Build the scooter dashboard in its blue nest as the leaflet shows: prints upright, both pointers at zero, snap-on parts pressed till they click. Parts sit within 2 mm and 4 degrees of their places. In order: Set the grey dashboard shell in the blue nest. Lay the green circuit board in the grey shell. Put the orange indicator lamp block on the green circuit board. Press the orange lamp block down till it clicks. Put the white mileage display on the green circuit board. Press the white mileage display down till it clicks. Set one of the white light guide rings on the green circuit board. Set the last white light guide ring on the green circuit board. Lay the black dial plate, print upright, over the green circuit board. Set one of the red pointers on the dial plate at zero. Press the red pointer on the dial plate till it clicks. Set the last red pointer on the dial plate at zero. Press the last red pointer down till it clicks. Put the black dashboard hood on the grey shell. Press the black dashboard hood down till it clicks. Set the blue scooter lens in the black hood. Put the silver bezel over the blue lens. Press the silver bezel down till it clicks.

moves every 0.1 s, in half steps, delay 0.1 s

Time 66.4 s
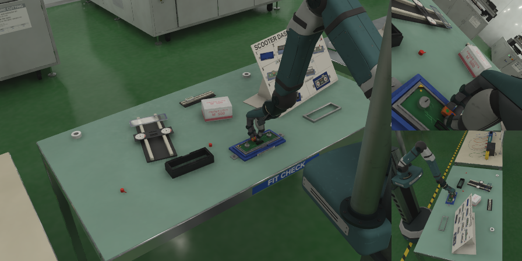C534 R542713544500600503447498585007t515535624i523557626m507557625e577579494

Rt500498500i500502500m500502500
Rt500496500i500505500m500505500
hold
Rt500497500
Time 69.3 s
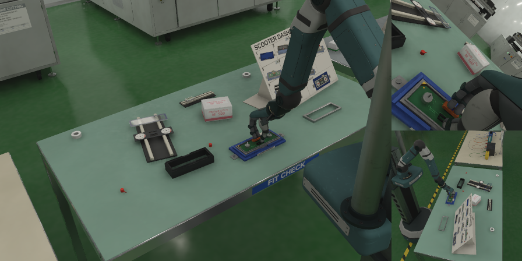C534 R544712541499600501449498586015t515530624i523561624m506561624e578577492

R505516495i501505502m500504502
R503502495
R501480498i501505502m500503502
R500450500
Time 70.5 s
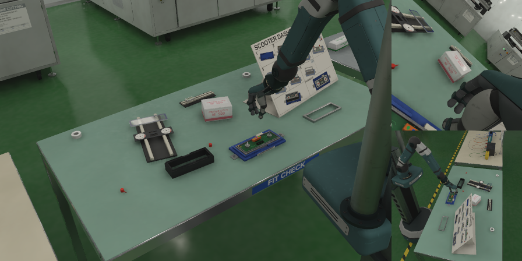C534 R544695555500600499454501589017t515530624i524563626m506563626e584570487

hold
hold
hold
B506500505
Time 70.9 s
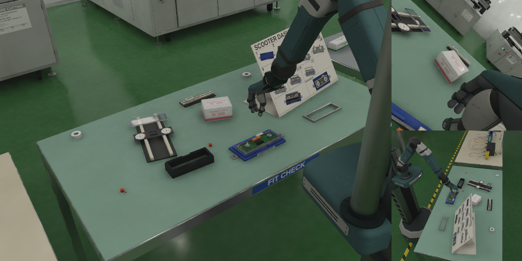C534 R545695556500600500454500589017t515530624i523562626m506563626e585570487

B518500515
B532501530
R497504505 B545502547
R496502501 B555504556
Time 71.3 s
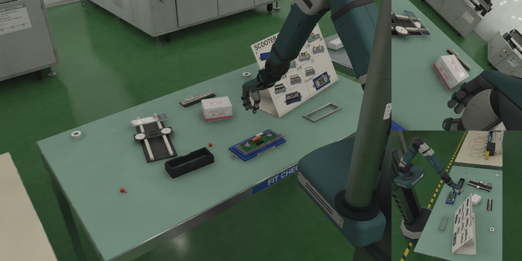C534 R534695564500600500449500586017t515530624i523562626m506563626e577570497

B561504560
R498502500 B563505560
B560505557
R500500498 B554505550
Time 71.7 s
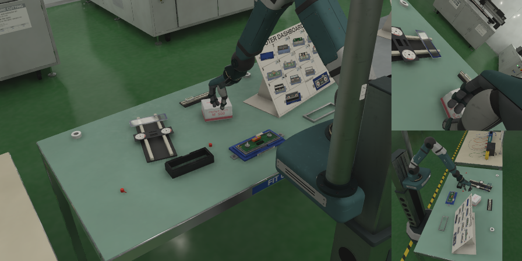C534 R503695573500600500436500577017t515530624i523562626m506563626e557570514

B544504539
B531503526
R502498500 B516502512
R504498499
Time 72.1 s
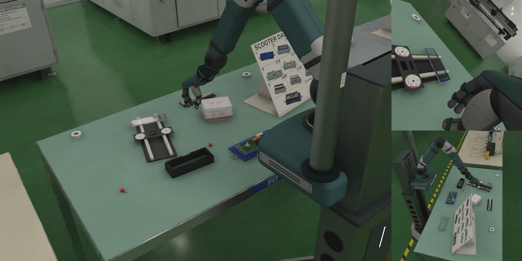C534 R486695576500600500430501571017t515530624i523562626m506563626e545570521

hold
hold
hold
R500500500
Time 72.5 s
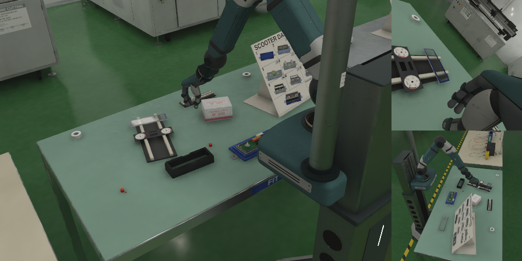C534 R487695576500600500430500571017t515530624i523562626m506563626e545570522

hold
hold
hold
R499502523500504500500t500495500i500506500m500505500 B500500500
R499504548500506500500
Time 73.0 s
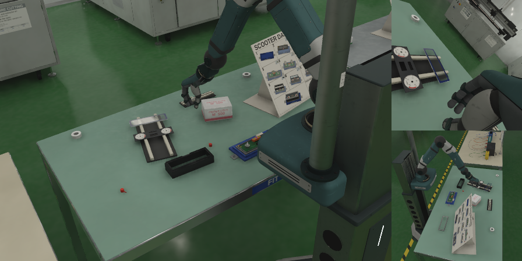C534 R487695576500600500430500571017t515530624i523562626m506563626e545570522

R495506575500510500500
R495508594502510500500
R496510606502512501500
R497510612502512501500
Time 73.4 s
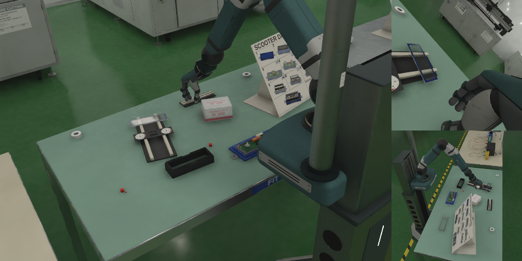C534 R486696592501600500435500576027t515526624i523568626m506568626e544577531

R496510614502512501500
R496510612502510501500
R498512605502510501500
R499518593502508501500
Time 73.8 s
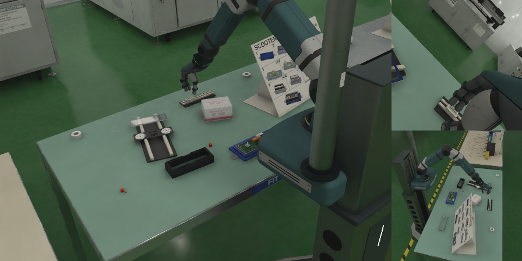C534 R484698615500600501441499581027t515526624i523568626m506568626e542589541

R500526570502506501500
R499536549
R500538527
R500534510
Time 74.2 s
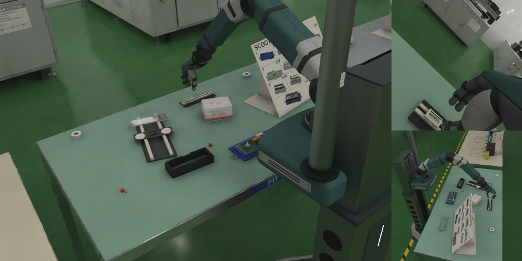C534 R484705629500600501445499583027t515526624i523568626m506568626e541599548

R502520501
hold
R502502500500500500500
R500500500
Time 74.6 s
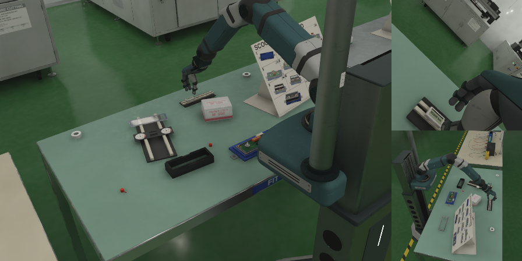C534 R484708629500600502445498583027t515526624i523568626m506568626e541601549

R498502499
R494510493499502502500
R489520488
R489528488499502502500
R492530492
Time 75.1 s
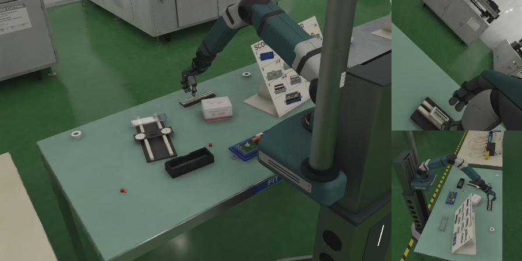C534 R483711628499600501445499584027t515526624i523568626m506568626e539603549

R497528497
R498522499
hold
R500504500
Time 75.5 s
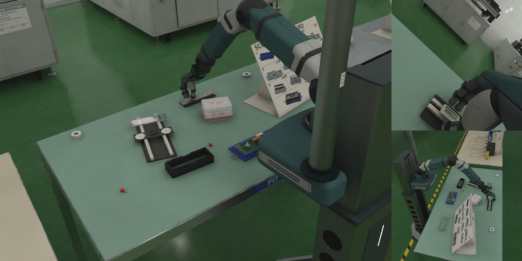C534 R482716627498600501446498584027t515526624i523568626m506568626e538606550

hold
hold
Rt500505500i500494500m500494500
hold
Rt500505500i500494500m500494500
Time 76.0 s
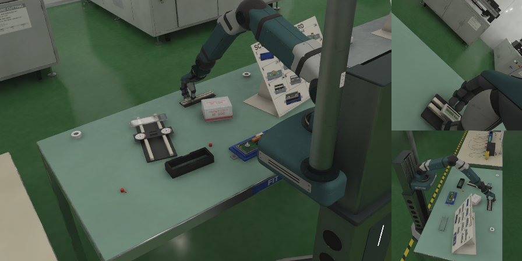C534 R482716627498600501446498584023t515528624i524566626m506566626e538606550

Rt500504500i500495499m500495499
Rt500504500
Rt500502499i500498499m500498499
Rt501504498
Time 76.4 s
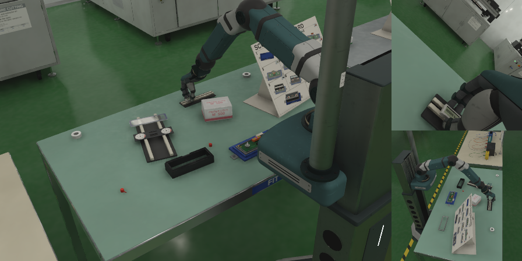C534 R482716627498600501446498584015t515531625i524561625m507561626e538606550

Rt501504499
R500498500t501505499i500497500m500498499
R500486500
R501472498
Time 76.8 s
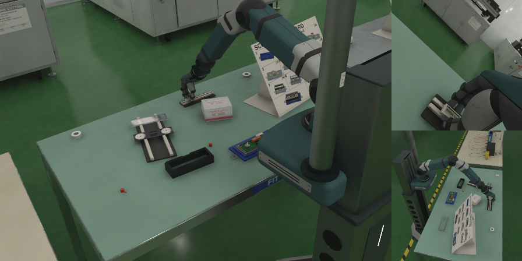C534 R482716627498600501446498584015t515531624i524561625m507561625e538606550

R507454494
R514440490500502500500
R528438481
R539442472500504500500
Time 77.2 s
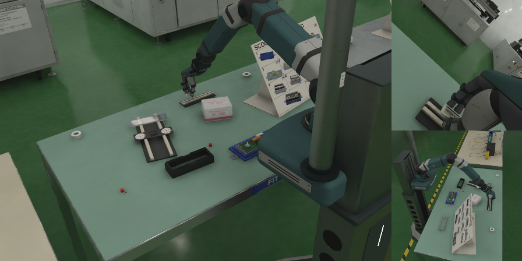C534 R484706625498600501446498584015t515531624i524561626m507561625e542595546

R540454470
R537462475
R530472481498502499500
R523480486
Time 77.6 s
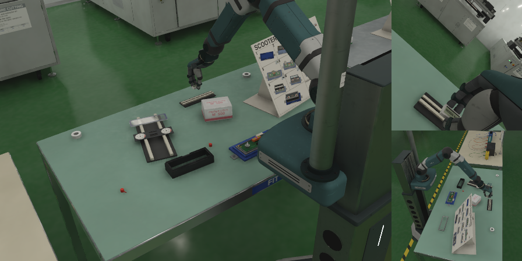C534 R492697620498600502448498585015t515531624i524561626m507561625e547585541

R513488493
R505496497500500500500
hold
hold
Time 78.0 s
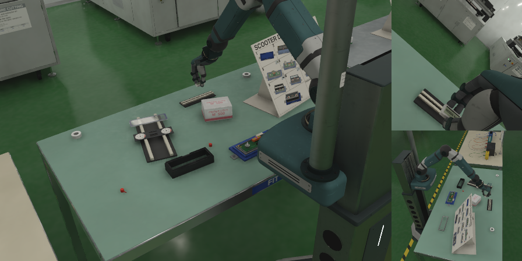C534 R494695618498600501448498586015t515531624i524561626m507561625e548583540

hold
B494500502
B484500506
B472500511
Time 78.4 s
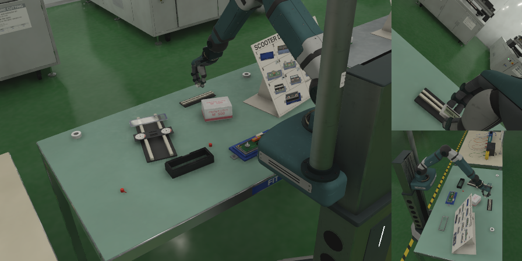C534 R495695616498600501448499586015t515531624i524561626m507561625e549583538

B462499517
B452499521
R500498498 B444499523
B438498523
